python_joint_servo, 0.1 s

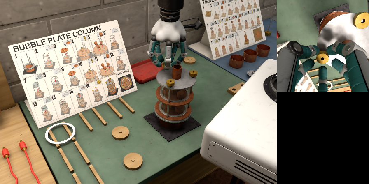R joints 16 18 126 0 36 -107, 460 -111 227, 0 0 -100, -3 100 0, 34, tips 0 -25 147, 24 -8 146, 15 20 146, -15 20 146, -24 -8 146. Torso joints 813. Base. Camera 38 544 679, 51 -62 -60, -77 -64 0
arm.servo_j([0.271, 0.316, 2.201, -0.002, 0.626, -1.869])
arm.gripper.move(0.034)
arm.move_thumb(0.000, -0.025, 0.147)
arm.move_index(0.024, -0.008, 0.146)
arm.move_middle(0.015, 0.020, 0.146)
arm.move_ring(-0.015, 0.020, 0.146)
arm.move_little(-0.024, -0.008, 0.146)
torso.move(0.813)
base.move(0.000, 0.000, 0.000)

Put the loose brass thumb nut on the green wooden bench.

arm.servo_j([0.271, 0.331, 2.203, -0.002, 0.608, -1.870])
arm.move_middle(0.016, 0.021, 0.146)
arm.move_ring(-0.014, 0.020, 0.146)
